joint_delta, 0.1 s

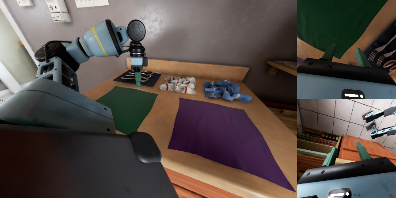R joints 139 41 -65 114 -65 115 -172, 417 -184 1005, 0 -1 -100, -96 29 0, 60. L joints 76 109 -20 111 113 -105 -9, 338 524 970, -1 -2 -100, 40 92 -2, 61. Torso joints 262. Base. Head 66 35. Camera 193 81 1180, 34 75 -57, 91 -41 0

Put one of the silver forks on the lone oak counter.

R499500499501499499500500 L463540477429501535353493 T501 B500500500
